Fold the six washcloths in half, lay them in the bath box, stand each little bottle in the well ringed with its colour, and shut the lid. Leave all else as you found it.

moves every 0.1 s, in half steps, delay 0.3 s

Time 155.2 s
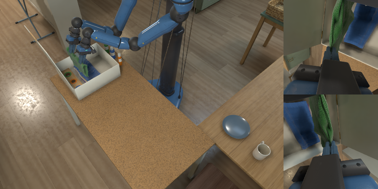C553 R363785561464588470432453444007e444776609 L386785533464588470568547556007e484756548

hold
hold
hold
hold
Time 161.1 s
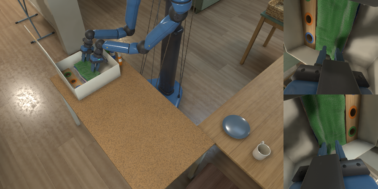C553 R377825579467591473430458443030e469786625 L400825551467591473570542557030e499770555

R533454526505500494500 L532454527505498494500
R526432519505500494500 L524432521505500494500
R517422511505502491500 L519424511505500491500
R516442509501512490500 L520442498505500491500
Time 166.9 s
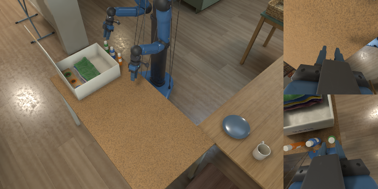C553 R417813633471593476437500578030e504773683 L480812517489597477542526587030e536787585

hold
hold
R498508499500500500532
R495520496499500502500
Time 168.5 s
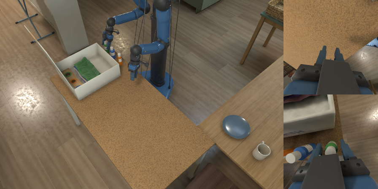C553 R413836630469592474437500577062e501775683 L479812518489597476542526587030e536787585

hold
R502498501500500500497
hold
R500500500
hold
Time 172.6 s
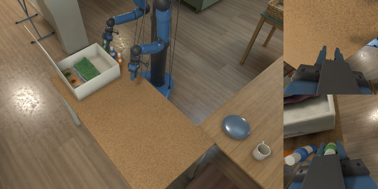C553 R412834630469591474437500578037e500775683 L479812517489597476542526587030e536787585

R481414482504500495500
R474418475503500497500
R464428465503500497497
R456442453503500497497
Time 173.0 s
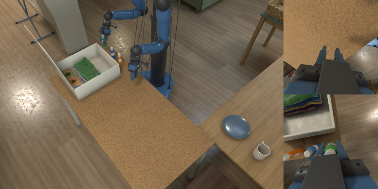C553 R409816628470592476437500578037e496778681 L479812518489597476542526587030e536787585

R448468440501498498497
R442488432500498500497
R438496431499500502497
R438496431499500502497
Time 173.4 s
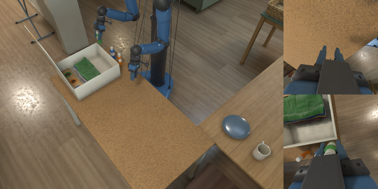C553 R401802619472593477437500577037e478785673 L479812518489597476542526587030e536787585

R440496431499500502497
R440498431499500502497
R438498431499500502497
R438500431497500503500
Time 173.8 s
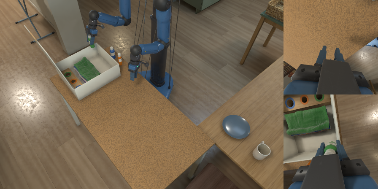C553 R387801603472593477436500577037e460787661 L479812517489597476542526587030e536787585

R439502433497500503497
R441506434
R440508431497500503500
R439512433497500503497
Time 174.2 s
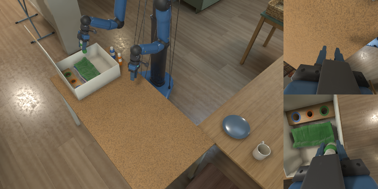C553 R374801588471593476437500577037e446785649 L479812517489597476542526587030e536787585

R438516434
R438518434497500503500
R437522439
R439530443
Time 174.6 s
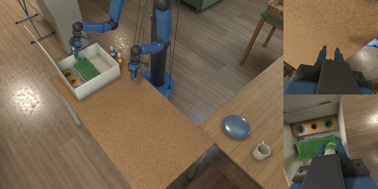C553 R360804573470592476437500577037e434780638 L479812517489597476542526587030e536787585

R440542450499500502497
R448552459499500502497
R470560477499500502497
R490564494499500502497
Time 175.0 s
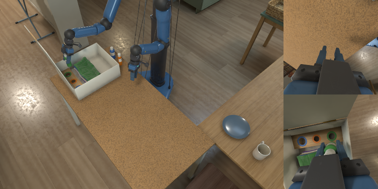C553 R346810559469592475437499577037e424772628 L479812517489597476542526587030e536787585

R499556502499500502497
R500540503500500500497
R502520501500500500497
R502506501500500500497
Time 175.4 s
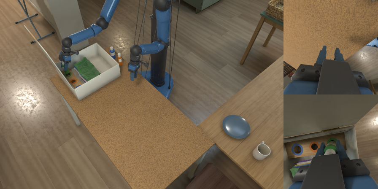C553 R340823554468591475437499577037e418767623 L479812517489597476542526587030e536787585

R502500501500500500497
R500498500500500500497
R500498500498500499497
R499500502500500500497
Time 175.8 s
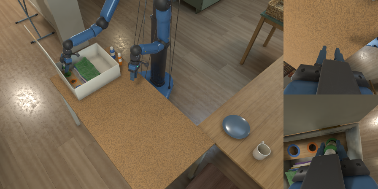C553 R340827554468591475437499577037e418767623 L479812517489597476542526587030e536787585

R497504503500500500497
R499508502
R499510502
R500514500
R500516500
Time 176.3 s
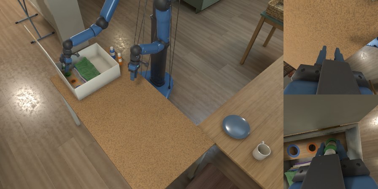C553 R340828555469592475437500577037e418767623 L479812517489597476542526587030e536787585

R502518501
R502520501
R500520500
R500516500
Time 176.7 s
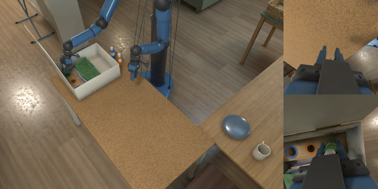C553 R340831555469592474437500577037e417766622 L479812517489597476542526587030e536787585

R502512501
R500508500499500502497
R500504500500500500497
R502500501
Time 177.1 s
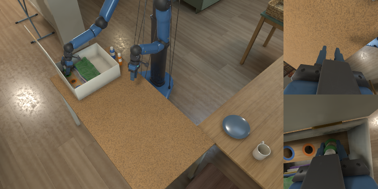C553 R340836555469592474437500577037e416765622 L479812517489597476542526587030e536787585

R502500501500500500497
R500500500500500500497
R500500500500500500497
R500500500500500500497
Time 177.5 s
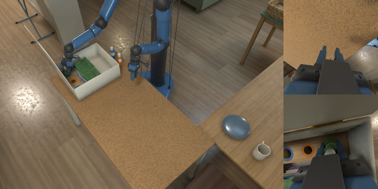C553 R340837555469591474437500577037e416765622 L479812517489597476542526587030e536787585

R500500500500500500497
R500500500500500500497
R500500500500500500497
hold
R500500500500500500497
hold
R500500500500500500527
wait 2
R500500500
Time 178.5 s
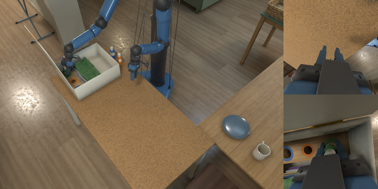C553 R340837555469591474437500577037e416765622 L479812517489597476542526587030e536787585

hold
hold
hold
hold
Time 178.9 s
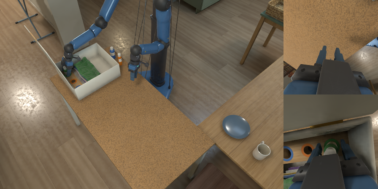C553 R340837555469592474436500577064e416765622 L479812517489597476542526587030e536787585

hold
hold
R502490501
R505476504
